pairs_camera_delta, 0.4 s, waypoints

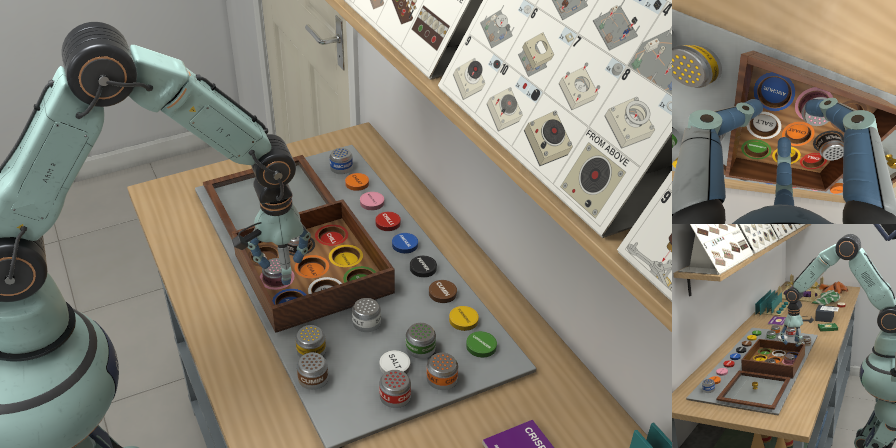R -104 81 1632, 4 76 64, -21 -62 75, 56, tips 0 -36 146, 31 18 146, -31 18 146. Base. Camera 2052, -5 -78 -62

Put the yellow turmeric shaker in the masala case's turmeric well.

position x=+32 y=+51 z=-64 rotation rx=-1.3 ry=-11.5 rz=-9.5 grip=+1 thumb thumb_x=+0 thumb_y=+0 thumb_z=+0 index index_x=+0 index_y=+0 index_z=+0 middle middle_x=+0 middle_y=+0 middle_z=+0 | base forward=+0 left=+0 turn_left=+0.0
